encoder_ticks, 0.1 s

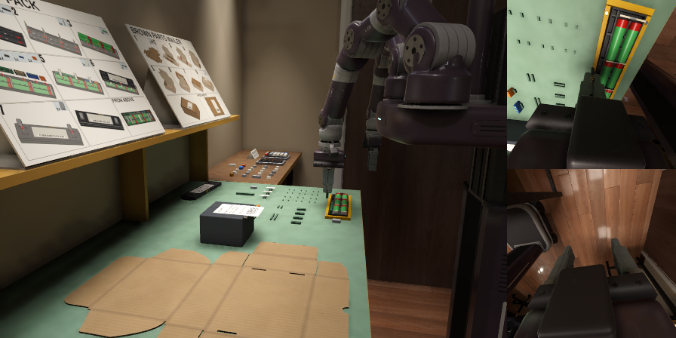R joints 83 55 40 54 0 30 -84, 114 -643 54, 0 -1 -100, 2 -100 1, 72. L joints -61 50 47 54 0 30 -29, 275 -196 60, 0 0 -100, -100 1 0, 5. Torso joints 808. Base. Camera 226 1053 384, 23 -95 -21, -97 -23 1
2995,2671,2506,2668,2050,2388,1089,72,1356,2613,2580,2660,2043,2387,1715,5,808,0,0,2048

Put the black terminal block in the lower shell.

2995,2670,2506,2668,2050,2387,1089,72,1332,2625,2580,2656,2051,2380,1732,0,808,0,0,2048
